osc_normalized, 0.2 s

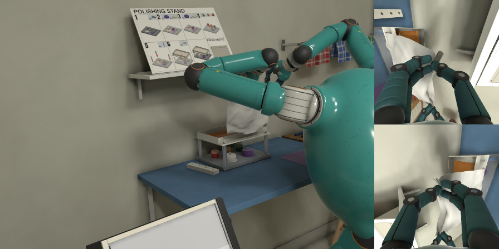R 488 -54 370, 86 0 -51, -51 -1 -86, 0, tips 0 3 143, 12 16 145, -12 14 146. L 485 123 373, 86 -1 -51, 51 -1 86, 0, tips 0 -3 143, 12 -17 146, -12 -15 146. Base. Camera -725 1092 558, 84 -50 -21, -52 -85 -7

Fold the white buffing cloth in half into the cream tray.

[0.059, -0.008, 0.051, -0.010, -0.126, 0.000, 1.00, 0.000, 0.000, 0.000, 0.000, 0.000, 0.000, 0.000, 0.000, 0.000, 0.065, -0.006, 0.044, 0.008, -0.117, 0.000, 1.00, 0.000, 0.000, 0.000, 0.000, 0.000, 0.000, 0.000, 0.000, 0.000, 0.000, 0.000, 0.000]
